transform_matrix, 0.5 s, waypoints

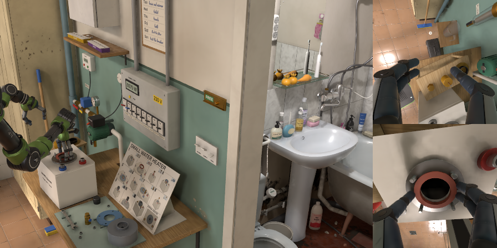R 553 96 225, -2 1 -100, -16 -99 0, 80, tips 0 -48 145, 12 49 146, -12 49 147. L 606 441 297, 32 12 -94, 85 -48 22, 61, tips 0 40 145, 12 -39 146, -12 -39 146. Base. Camera -408 -1610 1207, 68 62 -40, 67 -74 1
right matrix: 0.987 -0.162 -0.021 0.553 -0.162 -0.987 0.006 0.096 -0.021 -0.002 -1.000 0.225; gripper: 0.080; thumb: 0.000 -0.048 0.145; index: 0.012 0.049 0.146; middle: -0.012 0.049 0.147
left matrix: 0.421 0.850 0.316 0.606 0.870 -0.477 0.124 0.441 0.256 0.222 -0.941 0.297; gripper: 0.061; thumb: 0.000 0.040 0.145; index: 0.012 -0.039 0.146; middle: -0.012 -0.039 0.146
base: 0.000 0.000 0.000

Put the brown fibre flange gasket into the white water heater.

right matrix: 0.987 -0.161 -0.021 0.553 -0.161 -0.987 0.010 0.095 -0.023 -0.006 -1.000 0.224; gripper: 0.095; thumb: 0.000 -0.057 0.145; index: 0.012 0.058 0.146; middle: -0.012 0.056 0.147
left matrix: 0.421 0.850 0.316 0.606 0.870 -0.477 0.125 0.441 0.257 0.222 -0.941 0.297
